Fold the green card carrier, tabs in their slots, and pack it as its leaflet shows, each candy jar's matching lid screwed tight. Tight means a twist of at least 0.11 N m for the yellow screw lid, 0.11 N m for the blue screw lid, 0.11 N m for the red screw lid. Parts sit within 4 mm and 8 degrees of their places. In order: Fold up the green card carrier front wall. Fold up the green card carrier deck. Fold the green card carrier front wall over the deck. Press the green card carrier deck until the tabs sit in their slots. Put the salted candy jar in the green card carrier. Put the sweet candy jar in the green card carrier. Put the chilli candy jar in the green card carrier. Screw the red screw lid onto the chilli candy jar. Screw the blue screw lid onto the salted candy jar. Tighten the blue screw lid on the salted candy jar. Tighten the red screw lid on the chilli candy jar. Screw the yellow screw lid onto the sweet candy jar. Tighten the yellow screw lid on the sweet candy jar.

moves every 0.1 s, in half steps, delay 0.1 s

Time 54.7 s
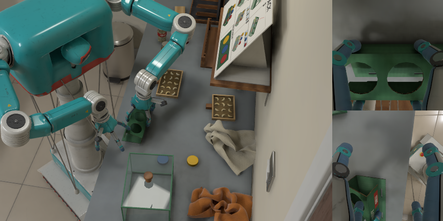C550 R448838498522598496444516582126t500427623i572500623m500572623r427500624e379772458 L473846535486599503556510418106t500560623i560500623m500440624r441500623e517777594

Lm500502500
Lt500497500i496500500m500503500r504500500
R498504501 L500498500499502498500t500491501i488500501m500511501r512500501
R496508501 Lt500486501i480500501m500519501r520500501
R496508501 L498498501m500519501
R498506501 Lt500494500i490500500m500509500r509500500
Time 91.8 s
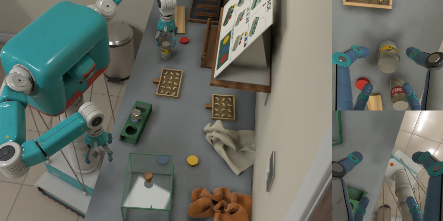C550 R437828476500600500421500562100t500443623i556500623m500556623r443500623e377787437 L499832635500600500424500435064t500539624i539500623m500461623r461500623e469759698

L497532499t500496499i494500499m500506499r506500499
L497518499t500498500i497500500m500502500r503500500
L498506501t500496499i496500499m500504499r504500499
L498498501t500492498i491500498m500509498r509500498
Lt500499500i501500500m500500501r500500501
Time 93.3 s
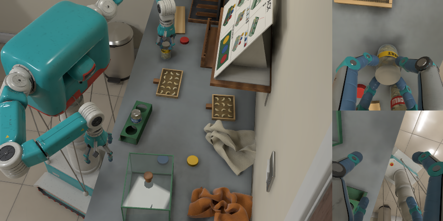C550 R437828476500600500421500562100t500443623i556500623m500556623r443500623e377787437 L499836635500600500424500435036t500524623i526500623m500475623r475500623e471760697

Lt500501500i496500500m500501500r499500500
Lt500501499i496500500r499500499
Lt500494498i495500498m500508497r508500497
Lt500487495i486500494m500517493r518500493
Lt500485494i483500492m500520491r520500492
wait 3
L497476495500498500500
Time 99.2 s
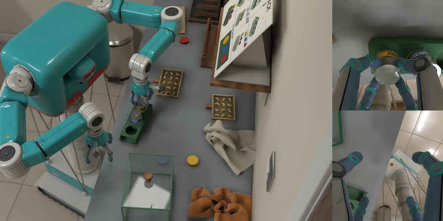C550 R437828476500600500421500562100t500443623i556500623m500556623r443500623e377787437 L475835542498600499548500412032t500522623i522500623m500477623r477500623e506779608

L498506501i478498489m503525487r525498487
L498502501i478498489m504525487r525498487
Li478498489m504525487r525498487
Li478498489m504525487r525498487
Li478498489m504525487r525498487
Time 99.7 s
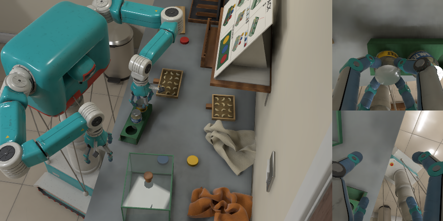C550 R437828476500600500421500562100t500443623i556500623m500556623r443500623e377787437 L475835542499600499548500412031t500522623i522500622m500477623r477500623e505780608

Lt500491497i488499496m502513495r513499495
Lt500499500i499500500m500501500r501500500
Lt500502500i501500500m500499500r499500500
Lt500503500i503500500m500498500r498500500
Lt500504500i503500500m500497500r497500500
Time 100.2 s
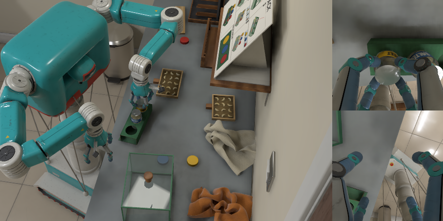C550 R437829476500600500421500562100t500443623i556500623m500556623r443500623e377787437 L475836542498600499547500412037t500525623i525500623m500475624r474500623e506780608

Lt500507500i508500500m500492500r493500500
L498500501t500515500i516500500m500482499r484500500
Lt500519500i520500500m500480499r481500500
Li515500500m500485500
Lm500493500
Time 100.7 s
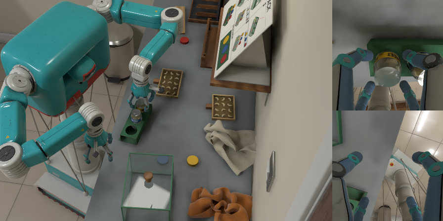C550 R437828476500600500421500562100t500443623i556500623m500556623r443500623e377787437 L475836542498600499548500412075t500544624i543500623m500456623r457500624e506780608

hold
hold
hold
hold
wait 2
L498484501
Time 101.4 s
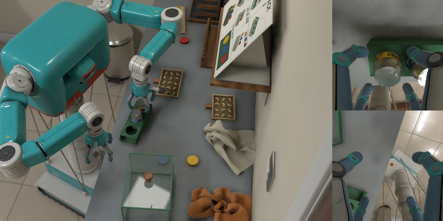C550 R437828476500600500421500562100t500443623i556500623m500556623r443500623e377787437 L475836542498600499547500412080t500547623i546500623m500454623r454500623e506780608

L499464503
L505454513
L514458533
L526470561
L537484592
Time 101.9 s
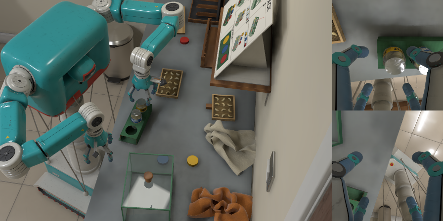C550 R437829476500600500421500562100t500443623i556500623m500556623r443500623e377787437 L478827549498600499548500412080t500547623i546500623m500454623r454500623e507775616

L544492609
L547494614
L544494613
L544494613502500499500e480484627
L547494614
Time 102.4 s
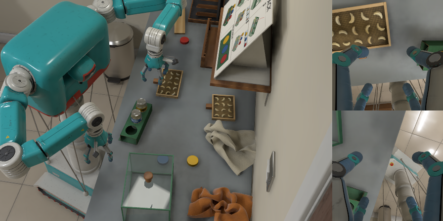C550 R437829476500600500421500562100t500443623i556500623m500556623r443500623e377787437 L492826582499600499548500412080t500547623i546500623m500454623r454500623e508773650

L547494614
L542494614
L536494615
L529496619
L519498621
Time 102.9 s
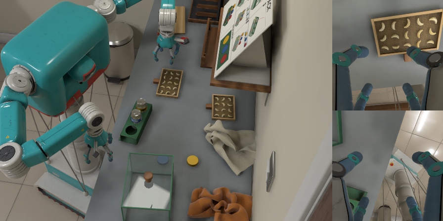C550 R437828476500600500421500562100t500443623i556500623m500556623r443500623e377787437 L501825610499600499548500412080t500547623i546500623m500454623r454500623e491768682

L507498621
L494500623
L485502622
L475502621
L469502615499500498500e374460533
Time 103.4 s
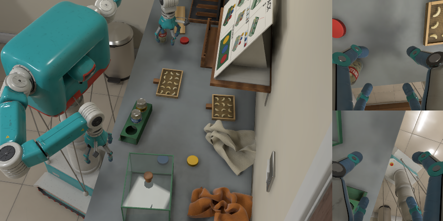C550 R437828476500600500421500562100t500443623i556500623m500556623r443500623e377787437 L500826643499600500548500412080t500547623i546500623m500454623r454500623e460756701

L468502608
L474502591
L481500568
L489500541
hold
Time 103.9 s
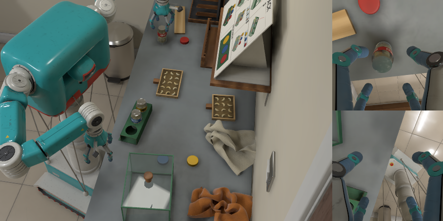C550 R437828476500600500421500562100t500443623i556500623m500556623r443500623e377787437 L494827664500600499548499412080t500547623i546500623m500454623r454500623e438750704

hold
L500498500
hold
L498508501t500492500i492500500m500508500r508500500
L499524503t500498500i497500500m500503500r502500500
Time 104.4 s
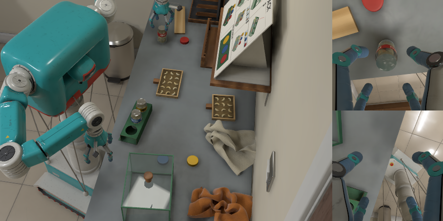C550 R437828476500600500421500562100t500443623i556500623m500556623r443500623e377787437 L494829665500600499548500412073t500543624i543500623m500457623r457500624e438750704

L499534503t500492499i488500499m500511499r511500499
L499536503t500495500i495500500m500505500r505500500
L498526504t500495500i495500500m500505500r505500500
L498510501i499500500m500501500r501500500
L498500501t500493499i489500498m500511498r512500498
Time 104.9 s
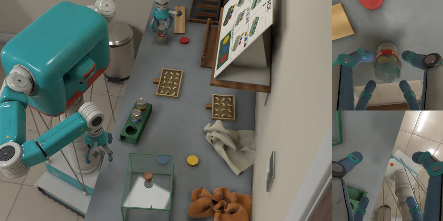C550 R437828476500600500421500562100t500443623i556500623m500556623r443500623e377787437 L493836665500600499547500412061t500537623i536500623m500463623r463500623e441750703

Lt500497500i498500500m500502500r502500500
Lt500493498i491500498m500509498r509500498
Lt500496500i497500501m500503501r504500501
hold
Lt500497501i498500501m500503501r503500501
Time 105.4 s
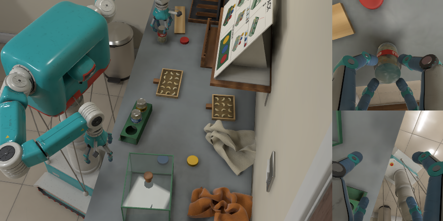C550 R437828476500600500421500562100t500443623i556500623m500556623r443500623e377787437 L493836665500600500547500412044t500529623i528500623m500471623r472500623e441750703

Lt500496500i496500500m500504500r505500500
Lt500496500i495500500m500505500r505500500
Lt500496500i496500500m500505500r505500500
Lt500496500i498500500m500505500r505500500
Lt500501500i501500500m500505500r501500500
Lt500499500i498500500m500502500r503500499
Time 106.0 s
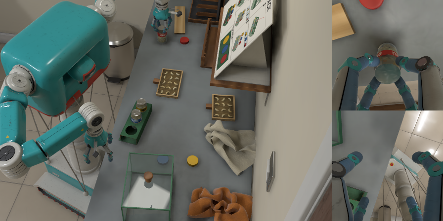C550 R437828476500600500421500562100t500443623i556500623m500556623r443500623e377787437 L493835665500600500547500412036t500526623i526500623m500477624r477500624e441750703

Lt500492497i488500496m500510496r512500495
Lt500485494i479500491m500518491r520500490
Lt500487495i481500492m500517492r518500492
Lr518500492
Lm500517492
Lt500487494i481500491r519500491
Lm500518491
Li480500491r520500491
L501486495t500486494m500519490r520500490
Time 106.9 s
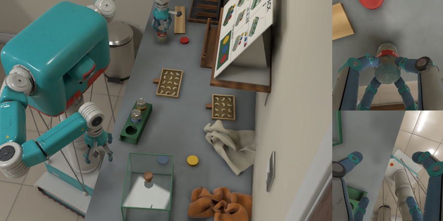C550 R437828476500600500421500562100t500443623i556500623m500556623r443500623e377787437 L493836665500600500547500412032t500524623i524500623m500478623r478500623e441750703

L504468486i479500490r521500490
L510460462m500520490
L521466424t500485493i478501489
L528472396t500483493i476501488m500522489r524501488
L530474388t500483492m500522488
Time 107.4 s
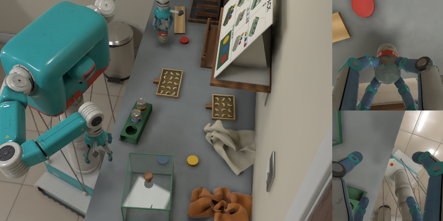C550 R437828476501600500421500562100t500443623i556500623m500556623r443500623e377787437 L497828653500600500547500412032t500524623i524500623m500479622r478500623e452753702

L528474387i476501488r524501488
L524472385i476501488r524501488
L516472383502500499500
L507474383e613536424
L497474382
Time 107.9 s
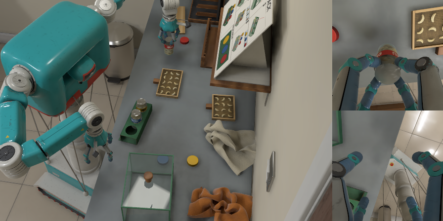C550 R437828476500600500421500562100t500443623i556500623m500556623r443500623e377787437 L503822622500600500547500412032t500524623i524500623m500479622r479500623e484765688

L486472383
L478474386
L471474385
L465476386
L461476388e539492383
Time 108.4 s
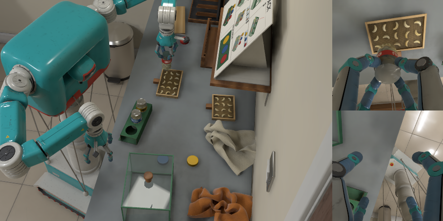C550 R437828476500600500421500562100t500443623i556500623m500556623r443500623e377787437 L498816591500600500548500412032t500524623i524500623m500479622r479500623e504769659

L461476388
L461474388
L461476388
L460478389498502501500
L459482392i476501488r524501488
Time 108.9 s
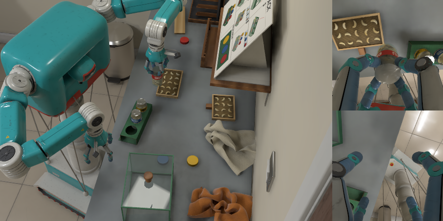C550 R437828476500600500421500562100t500443623i556500623m500556623r443500623e377787437 L488810560500600500548501412032t500524623i524500623m500479622r479500623e507766625

L457484398i476501488r524501488
L457488405i476501488r523501488
L457492409i476501488r523501488
L456494412i476501488r524501488
L453496414i476501488m501522489r524501488
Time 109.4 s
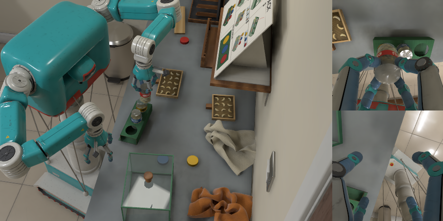C550 R437828476500600500421500562100t500443623i556500623m500556623r443500623e377787437 L477808533499600500547500412032t500524623i524500623m500479622r479500623e499764598

L451500415i476501488m501522489r523501488
L452504417i476501488m501522489r523501488
L460518435i476501488m501522489r523502488
L475538464i476502488m501522489r523502488
L490548490i476502488m501522489r523502488
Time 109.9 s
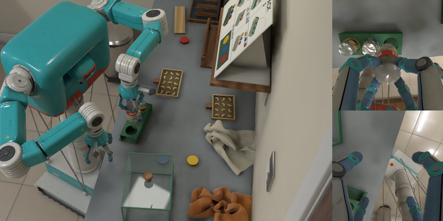C550 R437829476500600500421500562100t500443623i556500623m500556623r443500623e377787437 L465812512500600500547500412032t500524623i524500623m500479622r479500623e487766581

L496546505i476502488m501522489r523502488
L498532508i476502488m501522489r523502488
L499514505i476502488m501522489r523502488
Li476502488m501522489r523502488
L498496501i476502488m501522489r523502488
